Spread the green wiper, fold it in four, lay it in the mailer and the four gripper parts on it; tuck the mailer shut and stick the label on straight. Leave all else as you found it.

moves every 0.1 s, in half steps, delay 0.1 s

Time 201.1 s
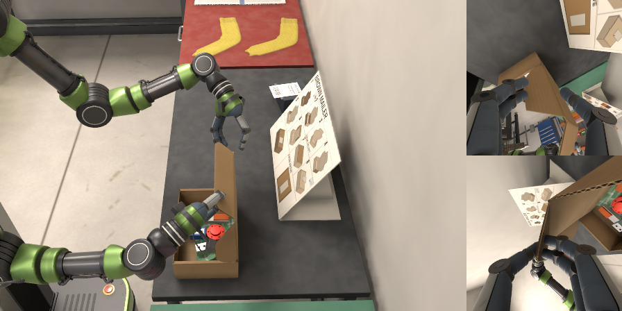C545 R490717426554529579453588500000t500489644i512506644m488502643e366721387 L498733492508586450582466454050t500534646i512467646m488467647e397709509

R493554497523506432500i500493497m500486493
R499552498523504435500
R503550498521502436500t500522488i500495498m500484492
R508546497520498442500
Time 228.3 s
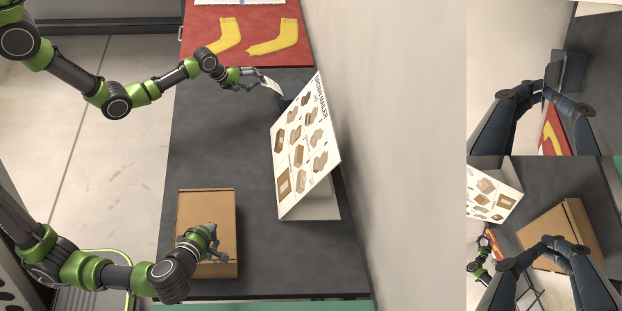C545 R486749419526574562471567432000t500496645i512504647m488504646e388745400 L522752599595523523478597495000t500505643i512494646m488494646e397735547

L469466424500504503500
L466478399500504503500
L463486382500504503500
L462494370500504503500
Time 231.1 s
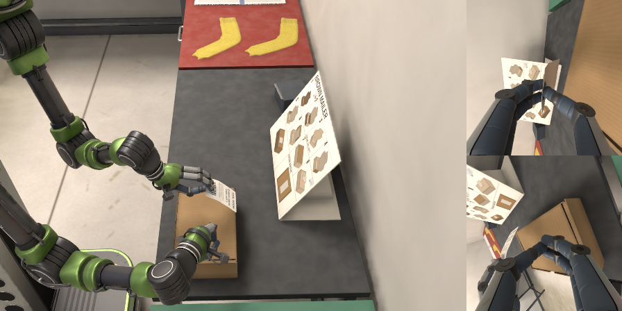C545 R486749418526574562471567432000t500496645i512504647m488504646e388745400 L480740455591540506460592498000t500505643i512494646m488494646e378745500

L474512421500504503500
L482512454
Lt500482490i500519490m500520489
hold
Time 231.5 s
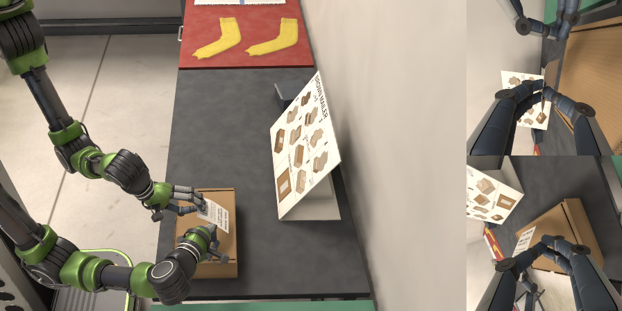C545 R486749418526574562471567432000t500496645i512504647m488504646e388745400 L476742440591541504459591499000t500505643i512494646m488494646e379743493

L498498501
hold
hold
hold
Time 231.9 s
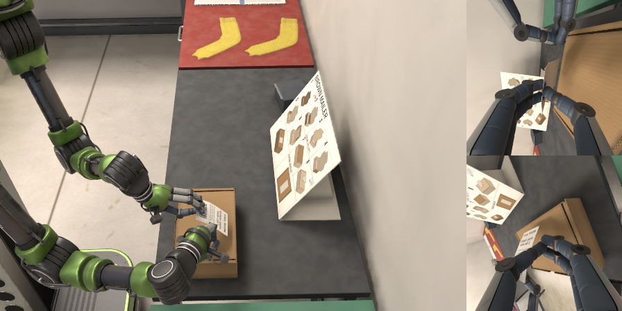C545 R486749418526574562471567432000t500496645i512504647m488504646e388745400 L476742439591542504458591499000t500505643i512494646m488494646e379742493

hold
Rm500498500 L498498504
hold
L498498504
hold
Rm500499499
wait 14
Lt500483491
hold
hold
hold
Rm500498499
hold
hold
R501500512 L491508504
R506504525 L483526507498498501500
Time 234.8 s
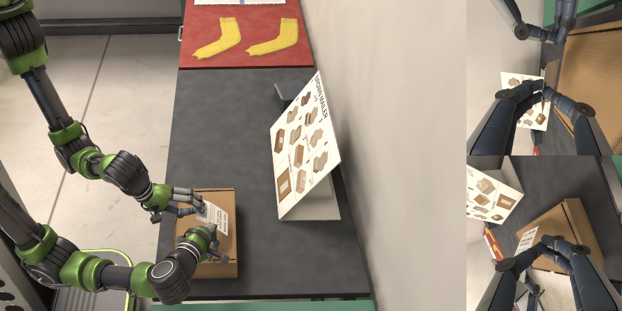C545 R486749418526574562471567432000t500496645i512504647m488504646e388745400 L476742440591542504458591499000t500505644i512494646m488494646e379743493

R508508539 L476540507
R506512547 L477544506500498503500
R503516549 L478546503
R501518550 L477546502500500503500
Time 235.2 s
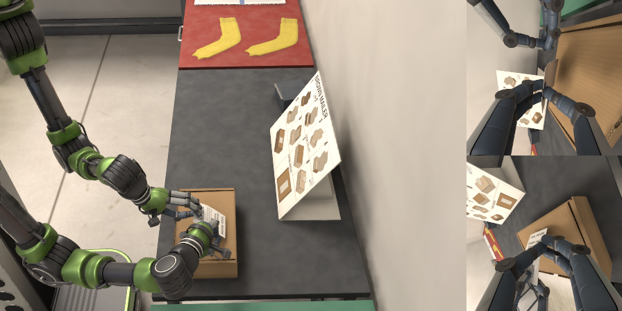C545 R487750422526574562471567432000t500496645i512504647m488504646e388746402 L473746440591542504458591498000t500505644i512494646m488494646e376744495

R501524553 L474548501500500503500
R500528556 L471548501500500503500
R500534556 L474542501500500503500
R499540554 L480536502500500503500
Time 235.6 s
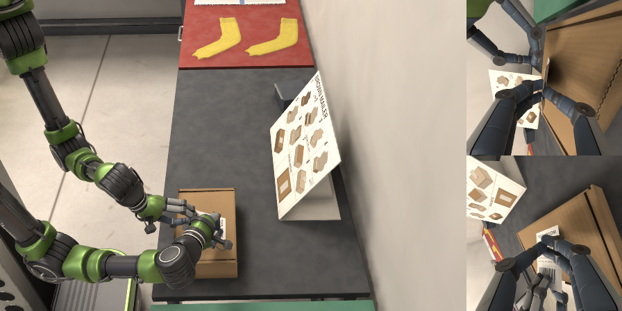C545 R488754432526574562471567432000t500496645i512504647m488504646e386746405 L469755440590544504456590498000t500505644i512494646m488494646e373746498

R497542544 L487522502500500503500
R497542531 L491512501
R497532517
Lm500521488
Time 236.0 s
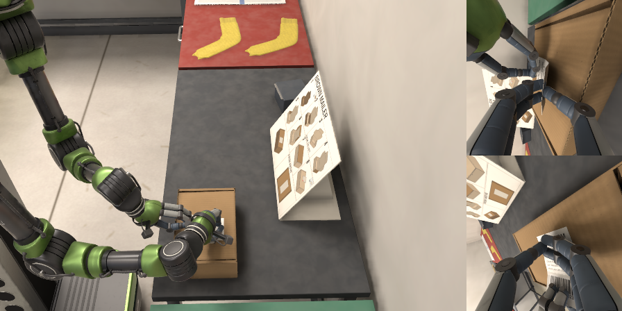C545 R488761439526574562471567432000t500496645i512504647m488504646e384747407 L467760440589545504455589498000t500505644i512494646m488494646e371747500

hold
hold
hold
R498504501
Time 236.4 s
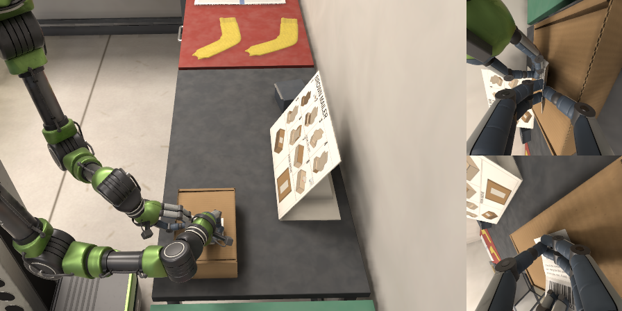C545 R488763440526574562471567432000t500496645i512503646m488504646e383747407 L467760440589545504455589498000t500505644i512494646m488494646e371747500

R498510501
R498514501m500499500
R500516503
R498518504t500501499i500501500
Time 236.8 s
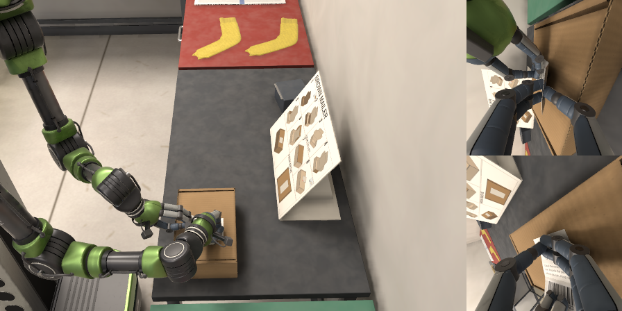C545 R487763440527574561471567432000t500495645i512502646m488502646e383747407 L467760440589545504455589498000t500505644i512494646m488494646e371747500

R499518506
R496518505
R489520505
R479520505
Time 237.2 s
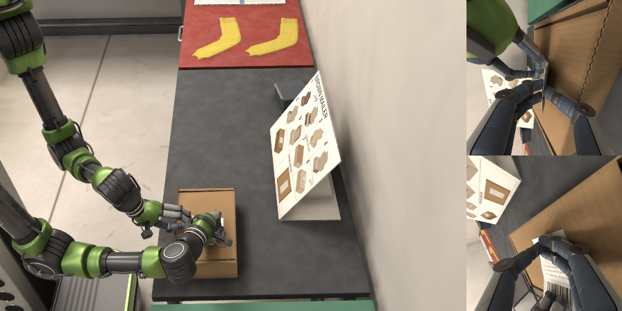C545 R487764439527575561471567431000t500493645i512500645m488500645e383747407 L467760440589545504455589498000t500505644i512494646m488494646e371747500

R472520505
R470520506
Ri500505501m500505501
R485522506
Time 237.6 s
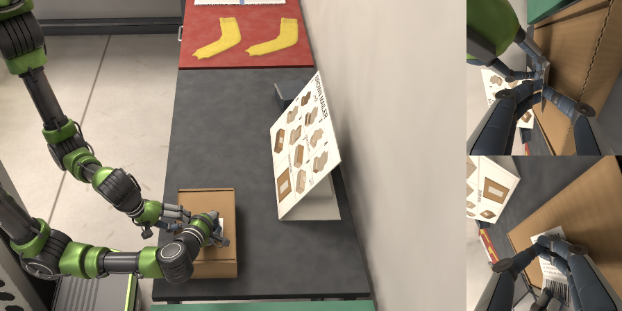C545 R486764439527575561472567431000t500492645i512498645m488498644e381748408 L467760440589546504455589498000t500505644i512494646m488494646e371747500

Rt500503499
Rm500507502
Ri500506502
Rt500503498
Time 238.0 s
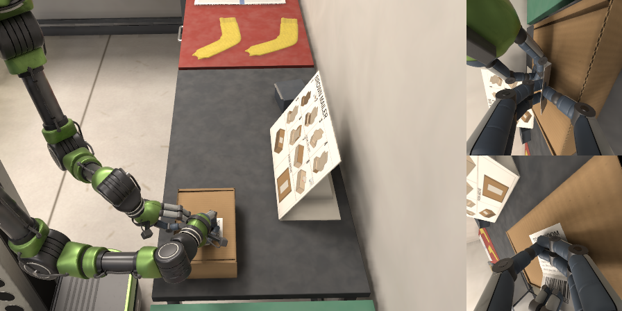C545 R484764439527574561472567431000t500491645i512498644m488496643e380748408 L466760440589546504454589498000t500506644i512495646m488494646e371747500

Rm500508502
Ri500507502
Rt500503499m500509503
Rt500502499m500509503 Lt500487494i500514492m500516491
Lt500496499i500505498m500506498
Lt500501500i500499500m500499500
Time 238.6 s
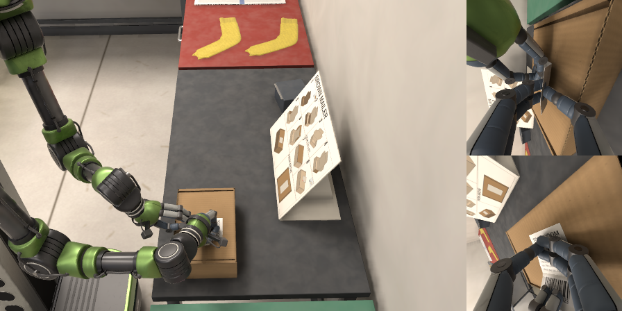C545 R484764440527575561472567431000t500491644i512498643m488496643e380748408 L466760440589546504454589498000t500506644i512494646m488494646e371747500

Rm500510503 Lt500502500i500498500m500498500
Ri500508503 Lt500503500i500497500m500497500
Rt500502499 Lt500503499i500495500m500496500
Rm500510503 Lt500505499i500494500m500494500
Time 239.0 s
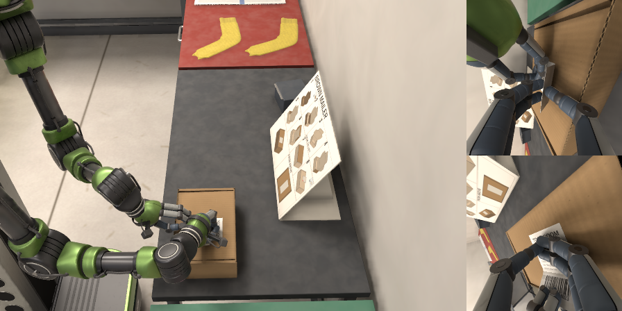C545 R484764440527575561472567431000t500491644i512497643m488497643e380748408 L467760440589545504455589498001t500510645i512492646m488492646e371747499

Lt500506500i500495500m500495500
Rt500501500i500509503 Lt500506501i500496501
Lt500506501
hold
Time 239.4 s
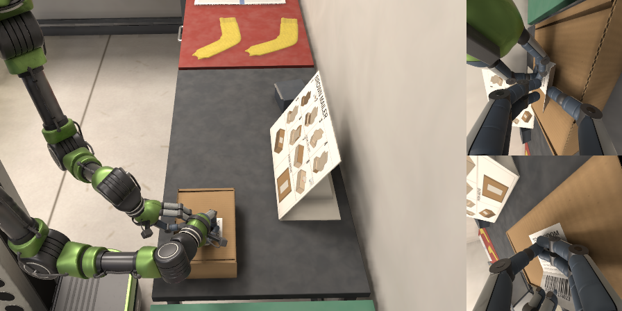C545 R484764440527575561472567431000t500490644i512497643m488497642e380748408 L467760440589545504455589498010t500514644i512487646m488486646e371747499

Rm500511504 Lt500506502
R493522505
L496502501
L493500500
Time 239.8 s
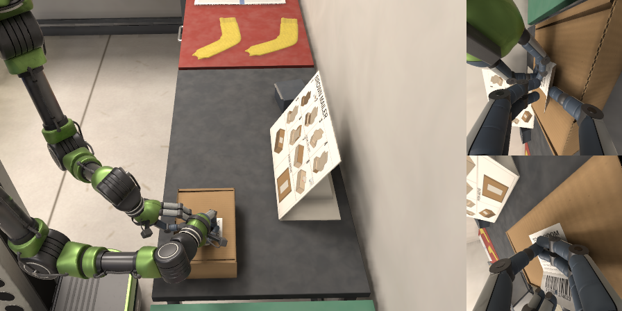C545 R484764440527575561472567431000t500490644i512497643m488497642e380748408 L466760440589545504455589497013t500516645i512486647m488486646e371747499

Rt500501499 L491500501
Ri500510503 L490498500t500503501
Rt500500499 L488498501
L486498500t500501500
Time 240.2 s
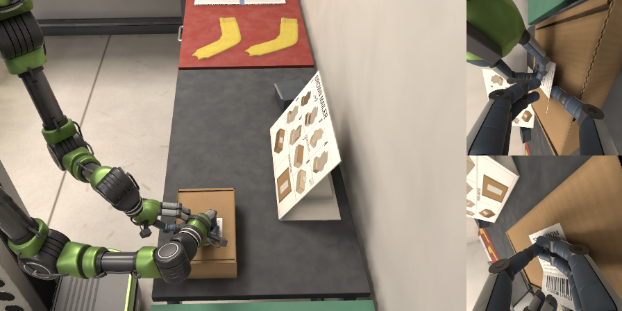C545 R484764440527575561472567431000t500490643i512497642m488497642e380748408 L466759440589545504455589498016t500519646i512486647m488486646e371747500

Rm500512504 L483500500t500499500
L481500501t500498499
Rt500501501 L478500501t500497499
Ri500511504 L478500501t500497498
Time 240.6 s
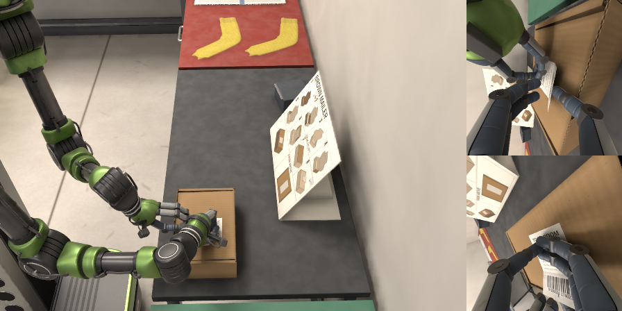C545 R484764440527575561471567431000t500489643i512497642m488496642e380748408 L464759440589545504455589498017t500520647i512486647m488486646e370747500

L478500501t500496498
L477498499t500495497
R497520502m500512504 L476498500
L476498500t500495497
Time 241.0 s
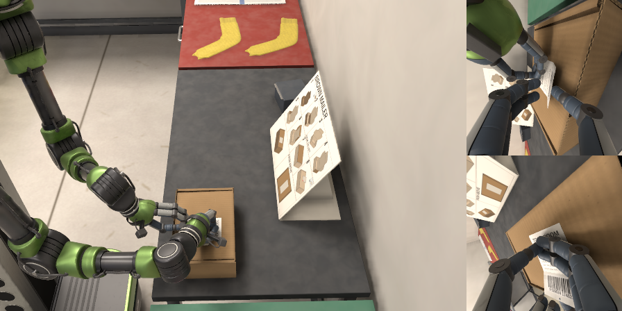C545 R484764440527575561471566431000t500490644i512497642m488497642e380749408 L463759440589545505455589497016t500519647i512486647m488486646e369747501

L476498500t500495497
L476498500t500494496
R500518503i500511504 L477496499
L480496499t500494496
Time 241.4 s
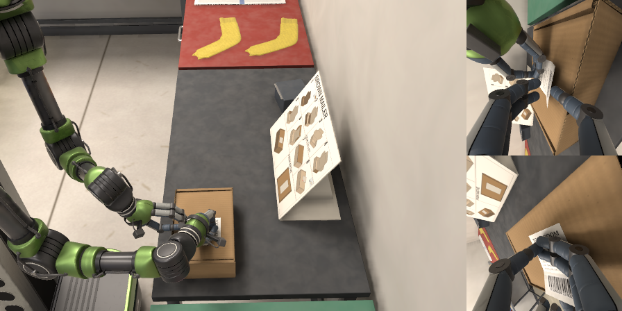C545 R483764440526575561471566431000t500490644i512497642m488497642e379749408 L461760440589545504455589497015t500518646i512486647m488486646e368748501

hold
Lt500501501
R500520503 Lt500502502
R500522503 Lt500503502
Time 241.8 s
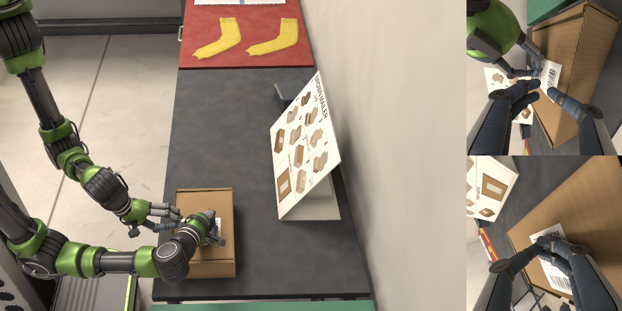C545 R483764440527575561471567431000t500490644i512498642m488497642e380749408 L458759440589545504455589498010t500513644i512486647m488486646e367748502

hold
Ri500511504 Lt500501501
L504502499
hold
hold
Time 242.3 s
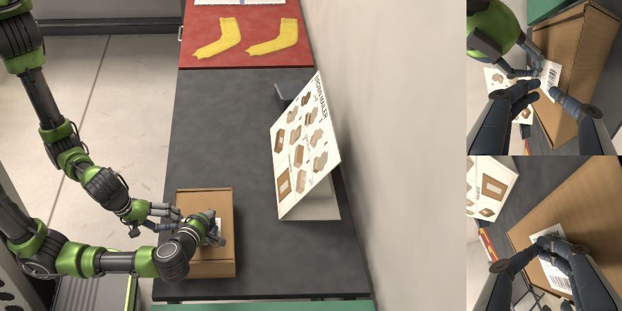C545 R483764440527575561471567431000t500490644i512497642m488497642e380749408 L459759440589545504455589498013t500516646i512486647m488486646e367748502

L503502500
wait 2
L477486516
L454472535
L439460560500504503500
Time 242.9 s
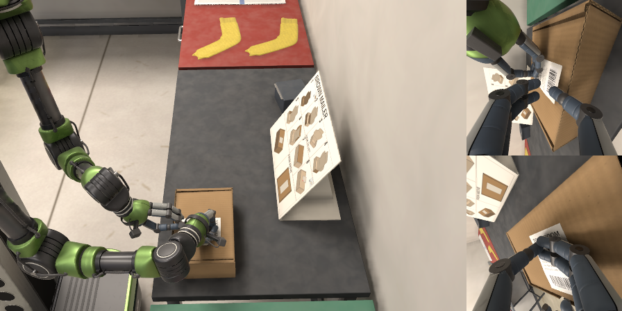C545 R483764440527575561471567431000t500490644i512497642m488497642e380749408 L459759440589545504455589498013t500516646i512486647m488486646e367748502

L443460579500510503500
R500522503 L457460599501518504500
L467462613501522504500
L473462622501526504500
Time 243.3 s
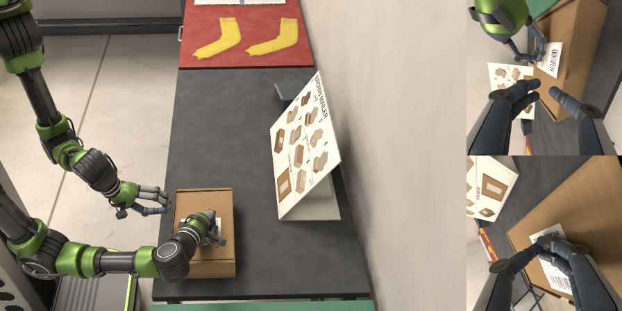C545 R483764440527575561471567431000t500490644i512497642m488497642e380749408 L449752452588547500453588500013t500516646i512486647m488486646e360750511

L475464625501526504500
L475464625501526504500
L476466619502524503500
L483474583501518502500
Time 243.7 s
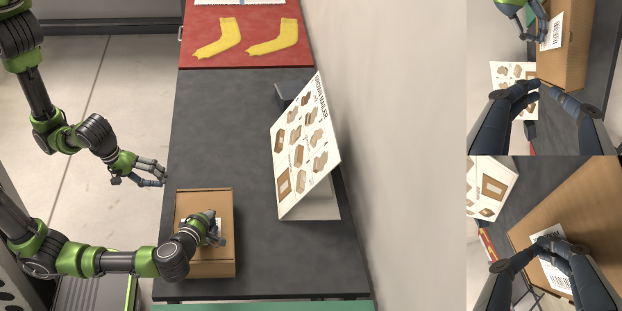C545 R483764440527575561471567431000t500490644i512497642m488497642e380749408 L445747469586549488452587506013t500516646i512486647m488486646e350752523

L491486546
hold
hold
hold
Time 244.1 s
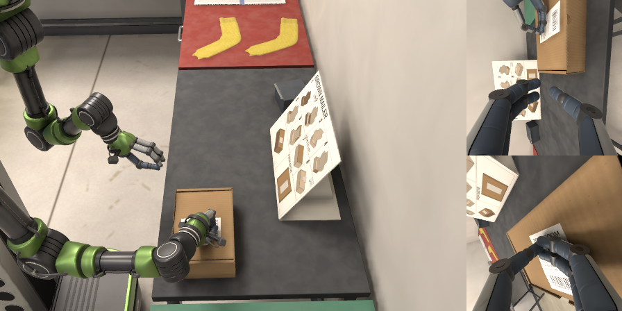C545 R483764440527575561471566431000t500490644i512497642m488497642e380749408 L442743482584550479451587511013t500516646i512486647m488486646e344751526

Ri500512504
hold
R497522502
R484516502
R470510502
R457508501
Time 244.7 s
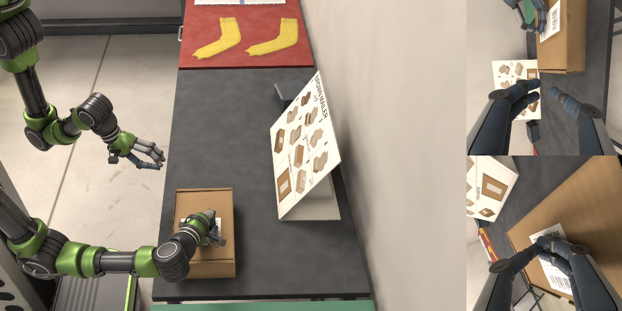C545 R483764440527575561471566431000t500490644i512498642m488497642e380749408 L442743482584550480451587511013t500516646i512486647m488486646e344751526

R448508502504500502500i500511504
R445506502 L497498500
R445506502
R448504502
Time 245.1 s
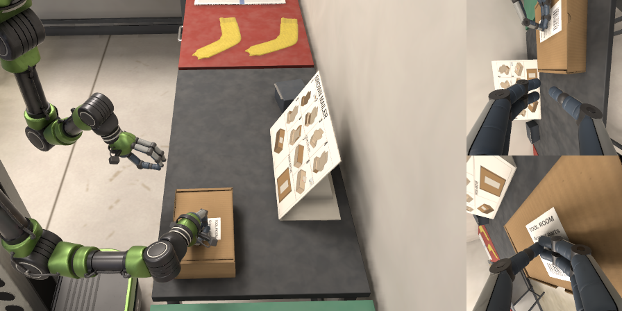C545 R477764440527574561471567431000t500491644i512500643m488501643e373750409 L443743482584550480451587511013t500516646i512486647m488486646e344751526

R450504501i500507503
R450504501502500503500t500508496i500501500m500499500
R451504500t500518490i500492496m500490496
R464504501t500521487i500488494m500486493
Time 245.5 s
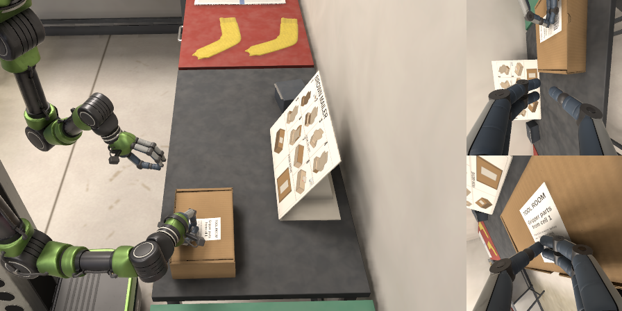C545 R469764440526574562471567432000t500491644i512502644m488503644e366751410 L443743482584550480451587511013t500516646i512486647m488486646e344751526

Rt500513493i500494497m500491496
Rt500506498i500499500m500497499
Rt500499501i500505502m500502501
Rt500496502i500508503m500505502
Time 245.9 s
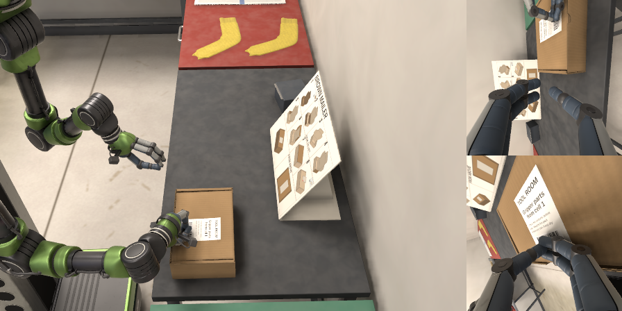C545 R465764440526574562470567432000t500496641i512500642m488501643e362751410 L443743482584550480451587511013t500516646i512486647m488486646e344751526

hold
Rt500497501i500507503
hold
R498488501500500500500t500497501i500508503m500504502
R498470501498498501500t500489502i500516504m500512503
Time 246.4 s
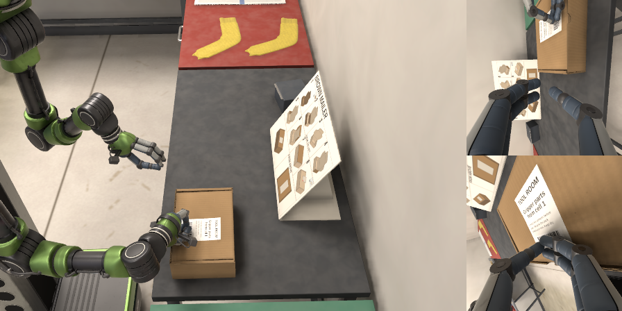C545 R465764440526574562470567432000t500491643i512502644m488504645e362751410 L443743482584550480451587511013t500516646i512486647m488486646e344751526

R500462503487492502500t500481502i500522503m500520502
R502468503469482505500t500481501i500521501m500520501
R506482505454472508500t500488500i500514500m500514500
R508490504445468509500i500507500
